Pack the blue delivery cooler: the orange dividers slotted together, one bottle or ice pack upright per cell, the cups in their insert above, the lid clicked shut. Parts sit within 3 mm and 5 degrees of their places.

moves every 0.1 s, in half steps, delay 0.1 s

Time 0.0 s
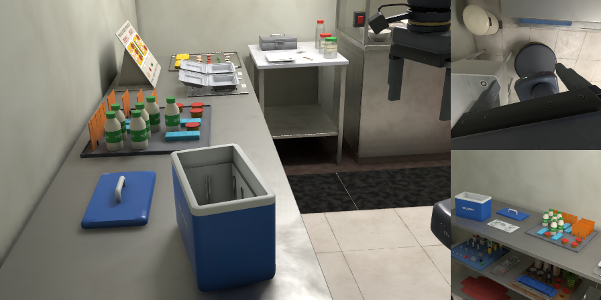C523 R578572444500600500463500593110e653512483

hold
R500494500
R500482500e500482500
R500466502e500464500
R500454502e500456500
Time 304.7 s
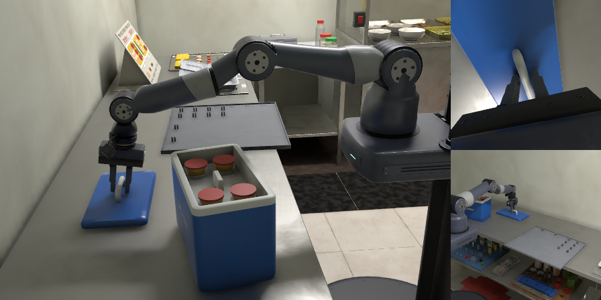C523 R426653537483599500401483497017e516570547

hold
hold
hold
R502482500
R502456500
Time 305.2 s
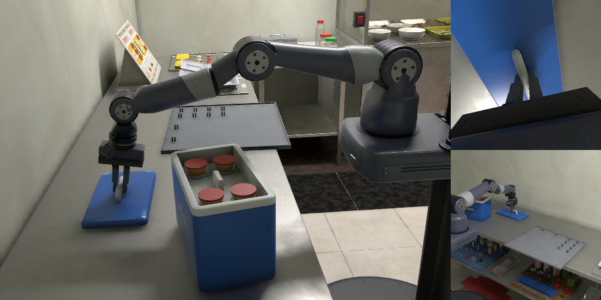C523 R426653537483599500401483497013e516569547

R504424499500498502500
R507402497
R511388494500498500500
R517388489
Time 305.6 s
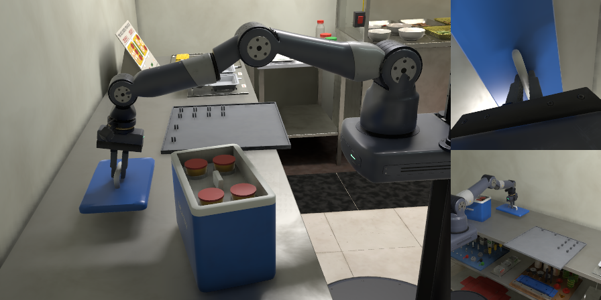C523 R426636536483598499402483496013e519556546

R522394482500498500500
R530396476500496500500
R540406468500496500500
R550414459500496500500
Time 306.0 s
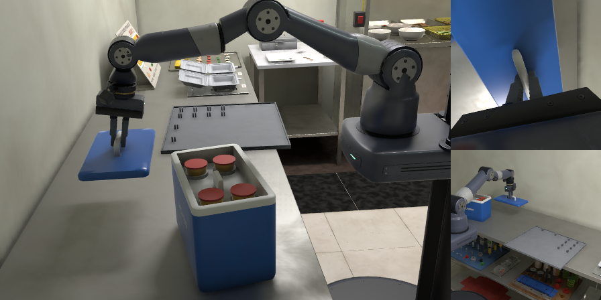C523 R431614532483599499402483494013e525540544

R560430447500494500500
R570450439500494500500
R578468433500494500500
R580480431500494500500
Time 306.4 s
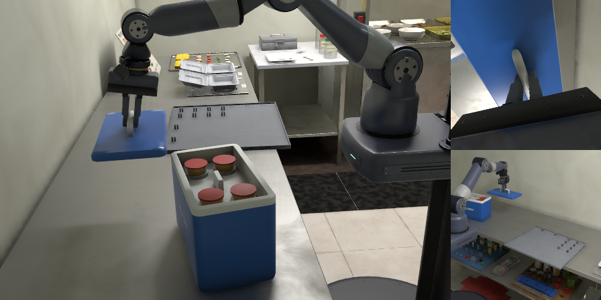C523 R445601519482598499402482490013e537524539

R583484430500494498500
R583486430500494498500
R581486429498494500500
R581486429498494500500
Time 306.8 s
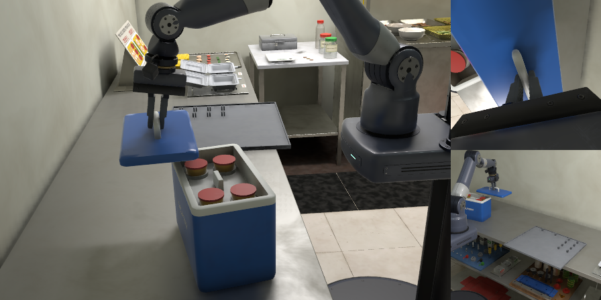C523 R462598504483599498403483486013e549514534

R582486432500494500500
R582488432500494500500
R580496431500494500500
R580506431500494500500
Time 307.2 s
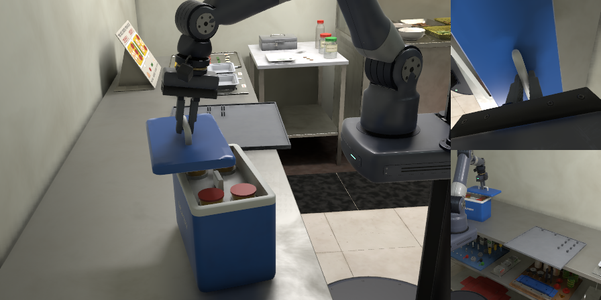C523 R479596488483598498403483481013e559508529

R567518443498494498500
R545530463498494500500
R524530485
R509514496500498500500
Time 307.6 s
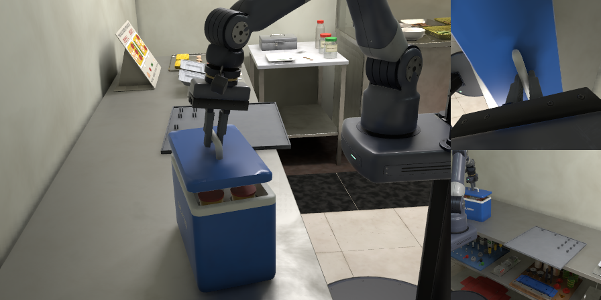C523 R491602477483598497404483477013e563507525

hold
hold
hold
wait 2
R501496504
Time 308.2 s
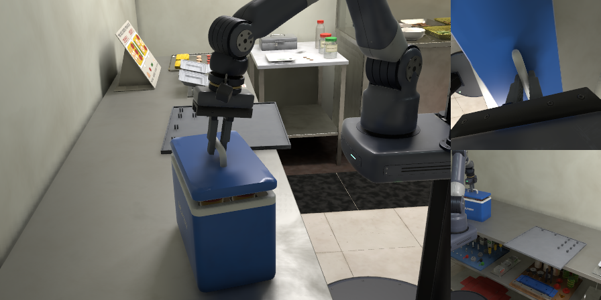C523 R492603477483599497404483477013e562507525

hold
hold
hold
R500512502498500500500
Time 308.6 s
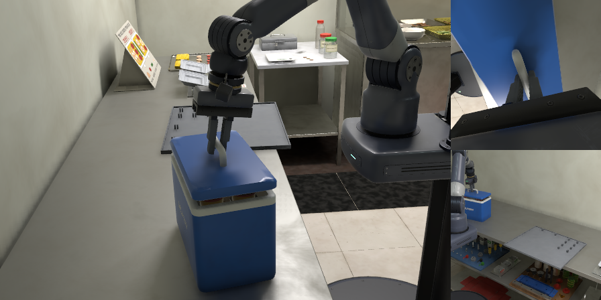C523 R492603477483599497404483477013e562507525

R498528502498500502500
R499530504
R502522502
R502524502
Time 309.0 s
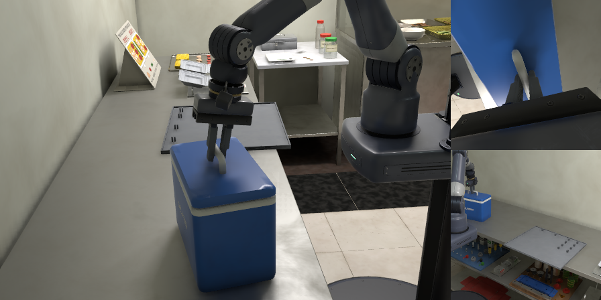C523 R491607477482598496404482477013e561508524

R502530502
R502532502500500498500
hold
R502530502501500496500
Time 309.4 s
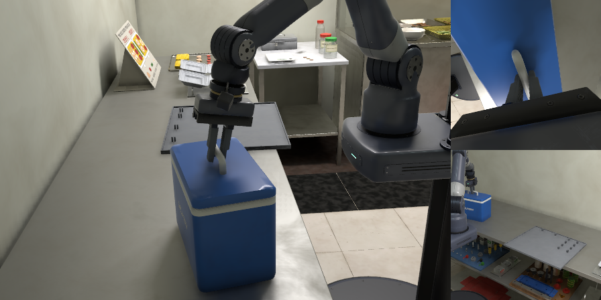C523 R491607477481598495405480477013e561508524

hold
R502528502
R502520502
R502510502
R502502502
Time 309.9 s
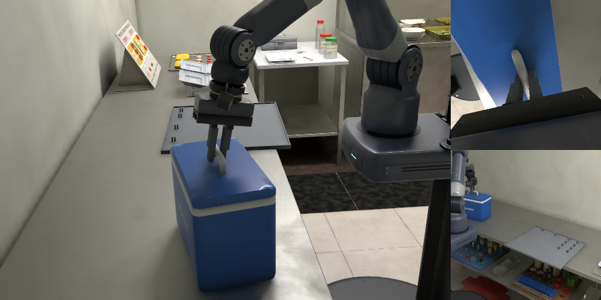C523 R491607477482598494404481477013e561508524

R502494502
R502492502
hold
hold
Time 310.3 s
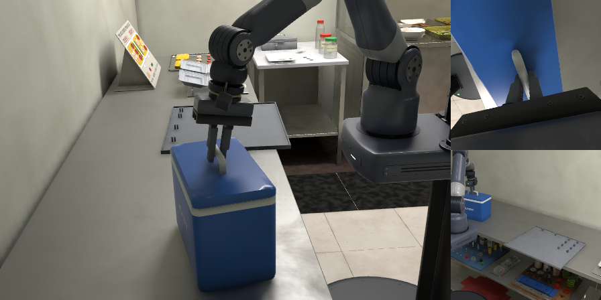C523 R491607477483598495404482477013e561508524

R502496502
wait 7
R502498502500500500540
R502498502500500500540
R503500503500500500540
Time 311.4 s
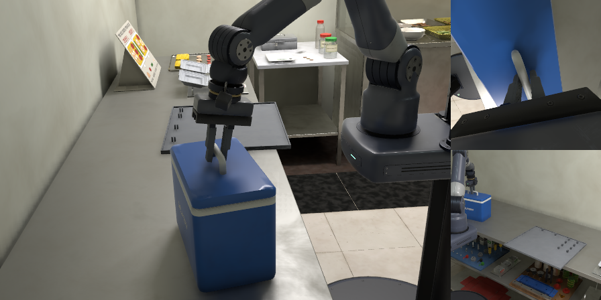C523 R491607477483598495404482477027e561508524

R503500503500500500540
R502500502500500500540
R502498502500500500535
hold
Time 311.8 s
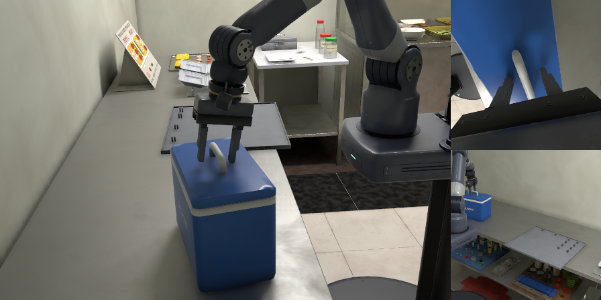C523 R491607477483598495404482477063e561508524

hold
hold
hold
R503496505
R507470506
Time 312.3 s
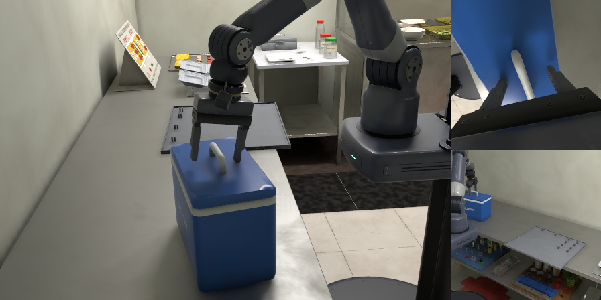C523 R491607477483598495404482477080e561508524

R510444508500502500500
R516438520498510500500
R520454539497518497500
R526480569497526495500
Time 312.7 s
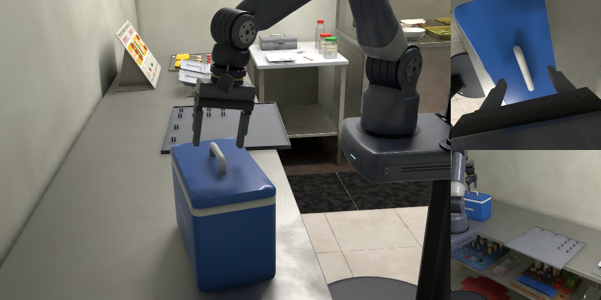C523 R494597480483598495403482482080e567503529

R531502595497530495500
R535514606495530495500
R537518606495530495500
R535520604497528495500
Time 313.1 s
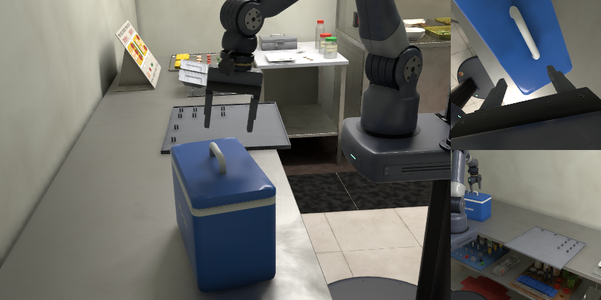C523 R500597500485599495401486504080e574497540

R535524606498526498500
R535526606498526498500
R535526606499526496500
R534526601499524496500
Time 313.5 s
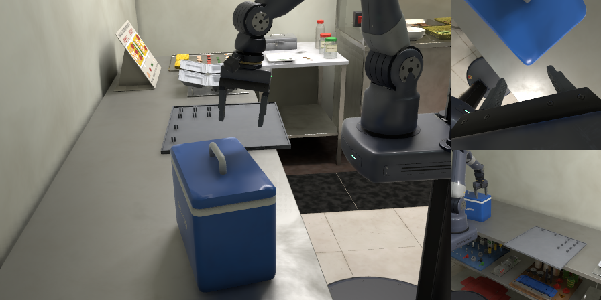C523 R508603522487599496404488524080e580494548

R535528604499524496500
R535528602498524498500
R533530603498524498500
R533530603499524496500
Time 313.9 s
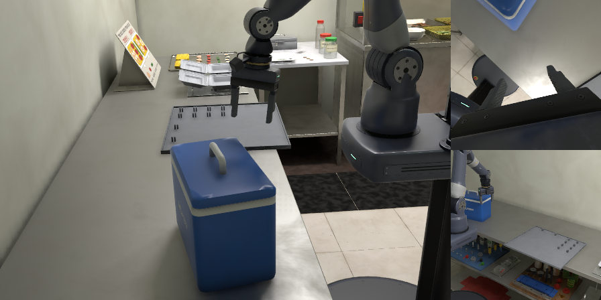C523 R515609544489599496410491542080e583492555

R534528601499522496500
R534530601500522498500
R533530603500522498500
R533532603501524496500
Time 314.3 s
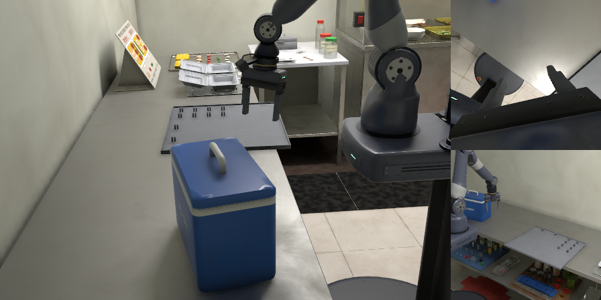C523 R523616566490599497418494557080e582493561

R533532603501524496500
R535532604501522496500
R533530603500522498500
R533532605500524498500
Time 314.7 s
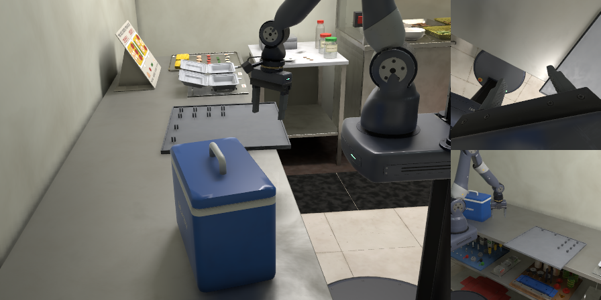C523 R530622587492600497429496570080e578495571

R533532603501524496500
R533532603501522496500
R531532603501522496500
R533534603501524496500
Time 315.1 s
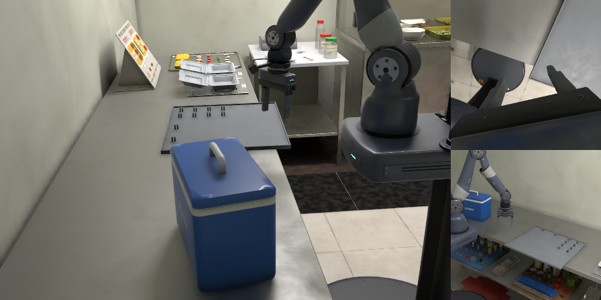C523 R537629609494600498442498581080e575499584

R533532603500524498500
R533532603500524498500
R531534603501526496500
R531534603501526496500
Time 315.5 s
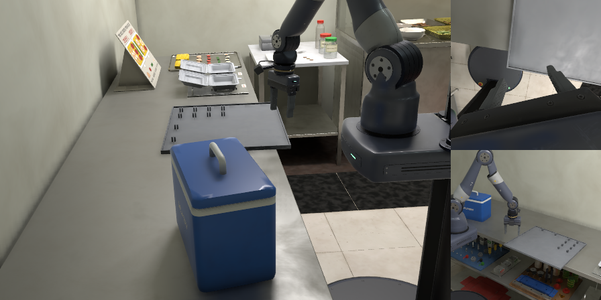C523 R545636631495600498458500591080e574506600

R532532601501526496500
R533534603503528497500
R534536601503528497500
R534536599501530496500
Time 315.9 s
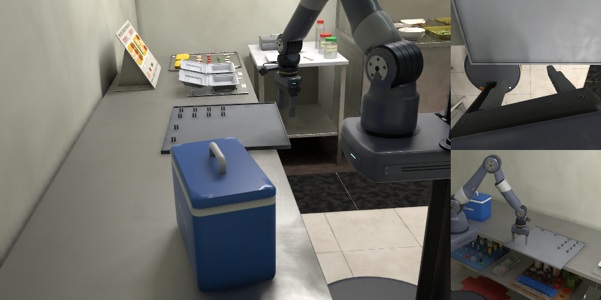C523 R551644653498600499477500597080e576516614

R532534591501530496500
R523528566502526498500
R512518537502520498500
R505508515502512498500
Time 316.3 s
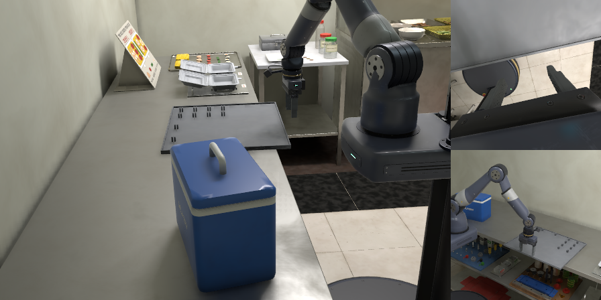C523 R557651670499600499497501600080e578525624

R502502502
hold
hold
hold
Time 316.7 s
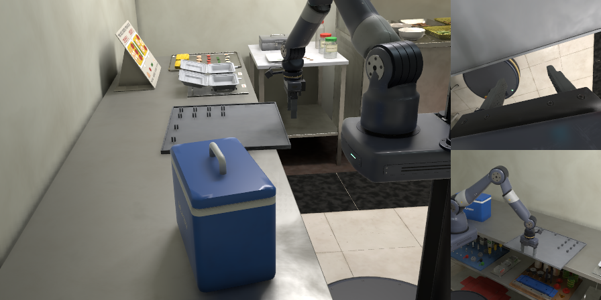C523 R558652671500600500501500600080e578525624

hold
R498500498
R499500496
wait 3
R493522496
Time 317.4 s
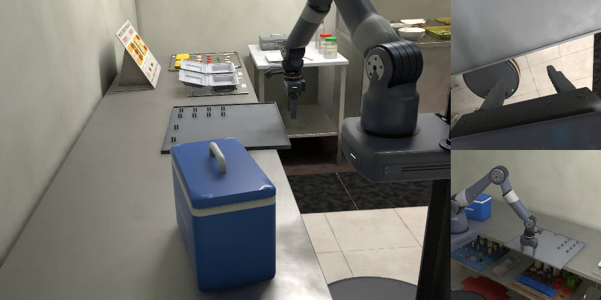C523 R557652671500600500500500600080e577525624

R485542493
R477538493
R472520496
R474508497
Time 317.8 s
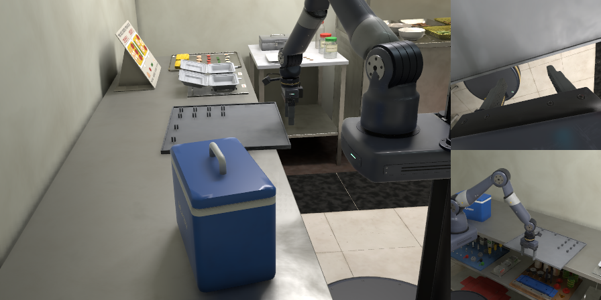C523 R554658670500600500500500600080e573530626

R478502497
R476500499
R465500499
R455498499
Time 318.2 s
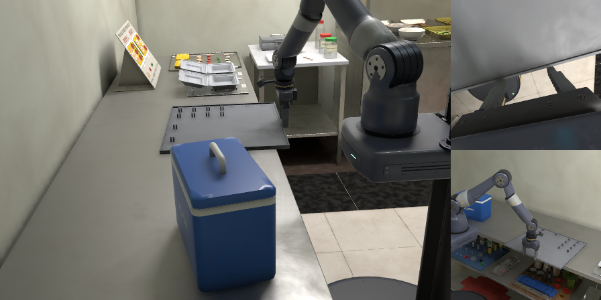C523 R549659670500600500501500600080e570532626

R449500497
R445498498
R445500498
R445500498
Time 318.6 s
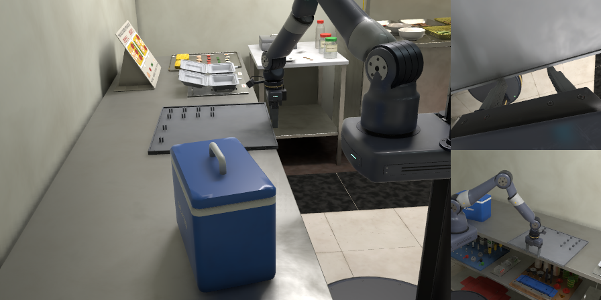C523 R538659670500600500501500600080e564535624

R445500498
R446500497
R447500497
R447498499
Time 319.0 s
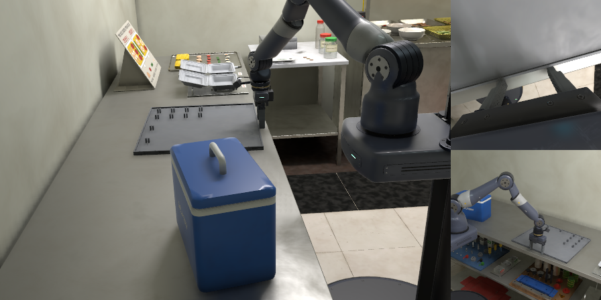C523 R527659669500600500501500600080e559538623

R445498498
R447498499
R447498499
R447500499
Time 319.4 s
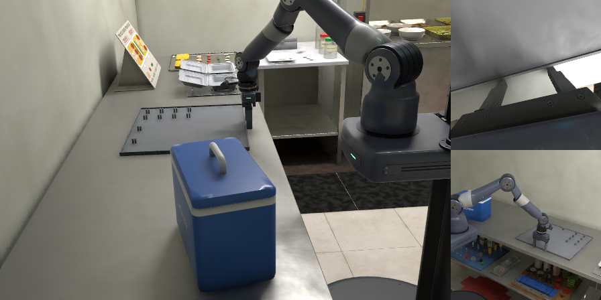C523 R515659670500600500500500600080e553543621

R447498497
R447498497
R447498499
R447498499
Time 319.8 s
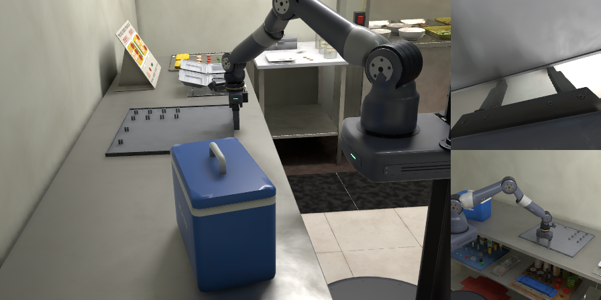C523 R504659669501600500500500600080e548549620

R447498499
R447498497
R449498497
R455498499
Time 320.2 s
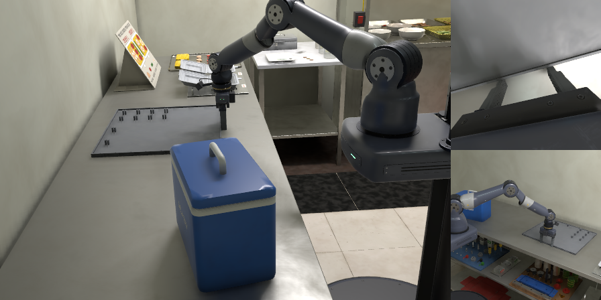C523 R493659669501600500501500600080e543556619

R467496499
R496494499
R523488499
R527488500
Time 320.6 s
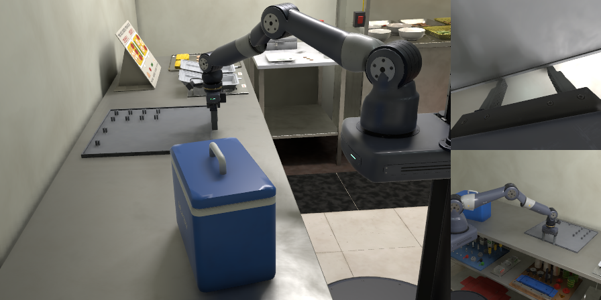C523 R488658669500600500500500600080e542557618

hold
hold
hold
hold
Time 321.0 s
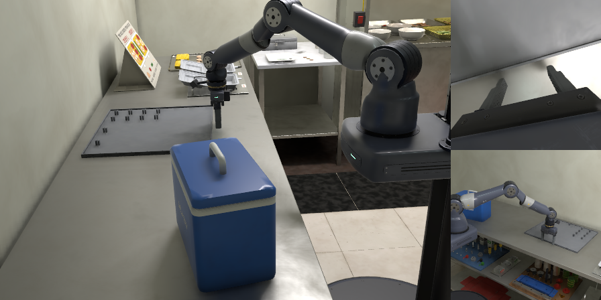C523 R491657669500600500500500600080e543555618

hold
R504498499
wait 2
R502498500
hold
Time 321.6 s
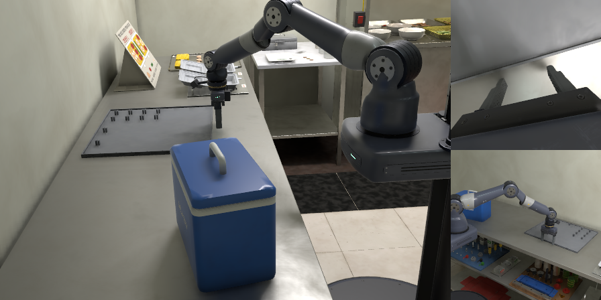C523 R491657669500600500500500600080e543555618

R504496499
R511480494
R522458491
R535440479
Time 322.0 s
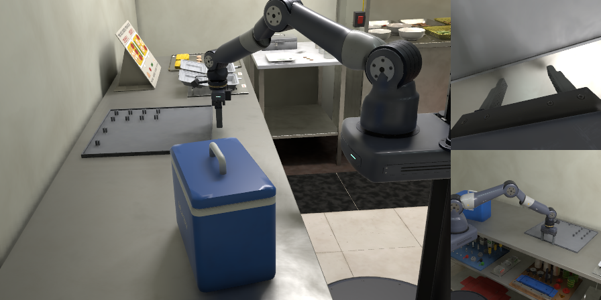C523 R493655669500600500500500600080e545550618

R544434465
R546434457
R544436456
R536450465
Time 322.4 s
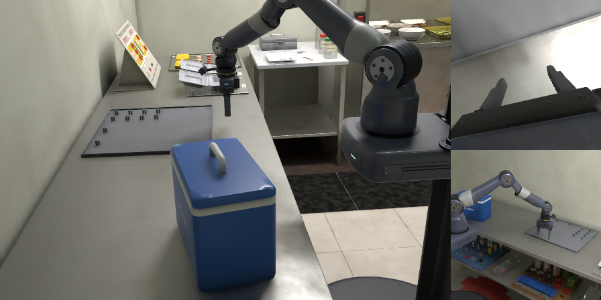C523 R502641662500600500500500600080e552531612

R526464475
R514482484
R505492495
hold
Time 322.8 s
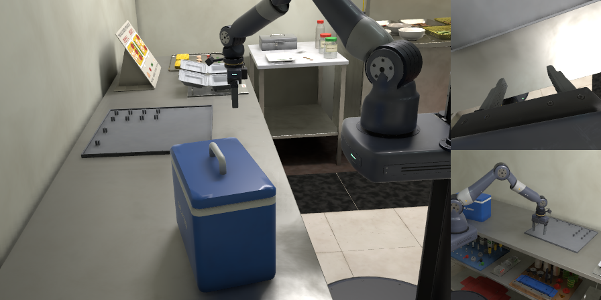C523 R506635657500600500500500600080e554526609

hold
hold
hold
hold
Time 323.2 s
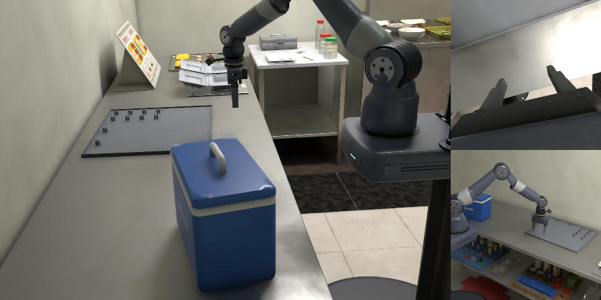C523 R506635657500600500500500600080e554526609

hold
hold
hold
hold
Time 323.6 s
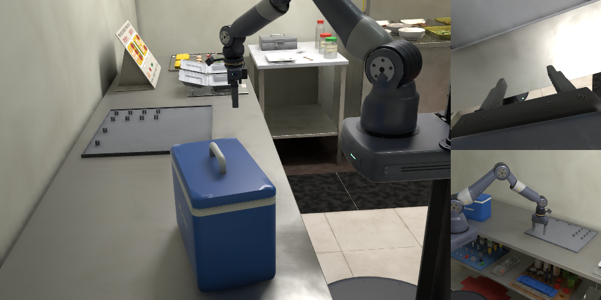C523 R506635657500600500500500600080e554526609

hold
hold
hold
hold
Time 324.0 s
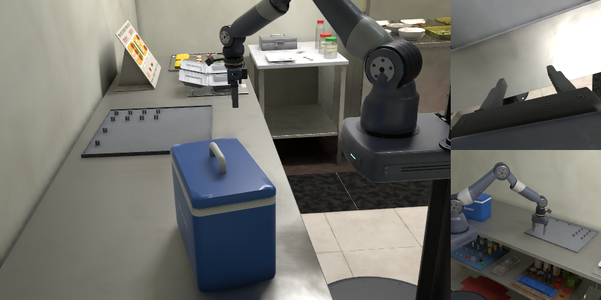C523 R506635657500600500500500600080e554526609

done
